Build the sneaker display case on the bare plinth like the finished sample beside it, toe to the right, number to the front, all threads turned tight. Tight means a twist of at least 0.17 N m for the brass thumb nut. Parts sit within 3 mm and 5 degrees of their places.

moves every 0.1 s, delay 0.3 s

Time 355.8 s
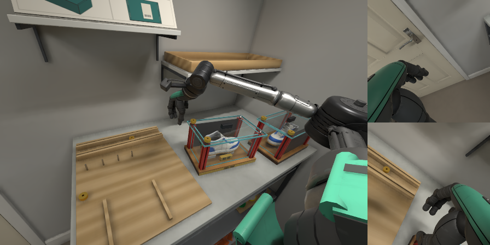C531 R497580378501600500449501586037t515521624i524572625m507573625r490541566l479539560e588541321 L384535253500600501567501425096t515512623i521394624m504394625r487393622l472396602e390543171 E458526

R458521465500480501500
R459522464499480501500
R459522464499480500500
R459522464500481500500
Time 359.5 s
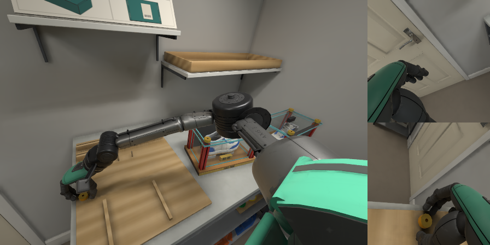C531 R432623323500600500400500498036t515522624i524572625m507572625r490541566l479539560e535548336 L384535254500600501567501425096t515512623i521394624m504394625r487393622l472396602e390543171 E458526

Rt500503500i500495500m500495500
Rt500503500i500495500m500495500
R500500500t500503500i500495500m500495500
Rt500499500i500495500m499500500
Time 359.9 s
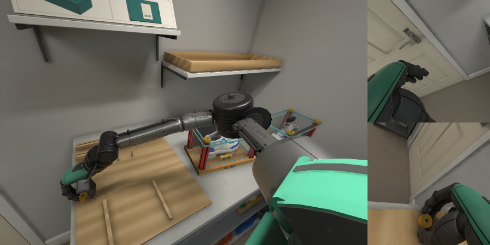C531 R432623323500600500400500498025t515526624i524565625m507565625r490541566l479539560e536548336 L384535254500600501567501425096t515512623i521394624m504394625r487393622l472396602e390543171 E458526

Ri500494500m500501500
Rt500505499i499498499m500497499r500500499
Rt501511498i499498499m500495498r500500497l500500498
R500497500t501508499i499500499m500496499
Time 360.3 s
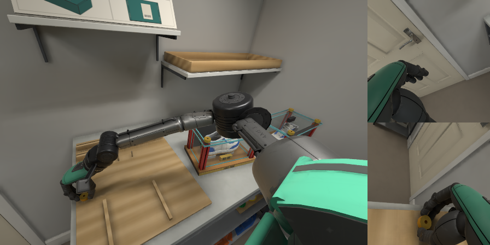C531 R432623323500600500400500498019t515527624i524560626m507561626r490541566l479539560e535548336 L384535254500600501567501425096t515512623i521394624m504394625r487393622l472396602e390543171 E458526

R500491500t501508499i499498499r500500497l500500497
R500481500i499496499m500496499r500500497e503489501
R500470500t500509498m500495498l501501498e504484501
R500466500r500500497l501501498
